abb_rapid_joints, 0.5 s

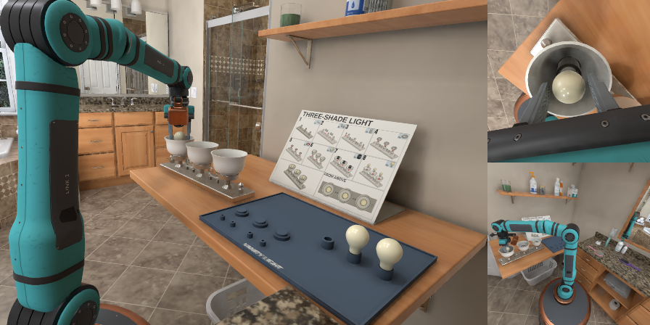R joints -61 2 100 0 78 157, 362 532 939, 0 0 -100, 99 -10 0, 55. Base. Camera 299 -630 1156, 26 93 -26, 96 -26 5
MoveAbsJ [-60.5,1.7,100.1,-0.1,78.2,156.6], vmax, fine, tool0;
g_MoveTo 55.3;
Set_base [0.0,0.0,0.0];

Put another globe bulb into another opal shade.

MoveAbsJ [-58.2,-0.3,96.1,-0.1,84.3,148.7], vmax, fine, tool0;
